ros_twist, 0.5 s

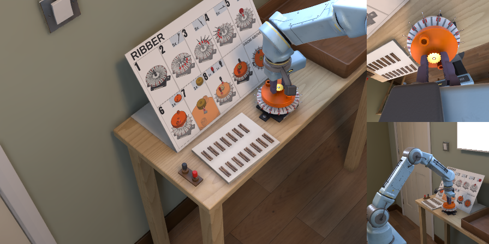R 598 7 844, 1 0 -100, -29 -96 0, 23. Camera 4 795 1887, 51 -40 -77, -69 -72 -8

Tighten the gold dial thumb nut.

twist: {linear: {x: 0.015, y: -0.020, z: 0.002}, angular: {x: 0.02, y: 0.01, z: -2.10}}
gripper: {position: 0.000}
